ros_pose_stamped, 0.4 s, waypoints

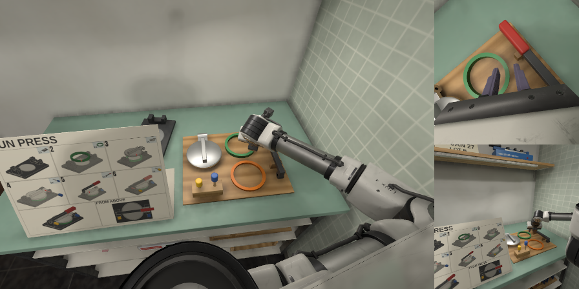R 654 -337 63, 44 -38 -82, -65 -76 1, 30. Base. Camera 243 -27 605, 62 -23 -75, -35 -94 0
pose: {position: {x: 0.6543, y: -0.3371, z: 0.0632}, orientation: {x: 0.894, y: -0.328, z: 0.284, w: 0.108}}
gripper: {position: 0.0300}
base: {forward: 0.0000, left: 0.0000, turn_left: 0.000}

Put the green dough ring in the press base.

pose: {position: {x: 0.6599, y: -0.3366, z: 0.0277}, orientation: {x: 0.894, y: -0.330, z: 0.284, w: 0.104}}
base: {forward: -0.0001, left: 0.0000, turn_left: 0.000}
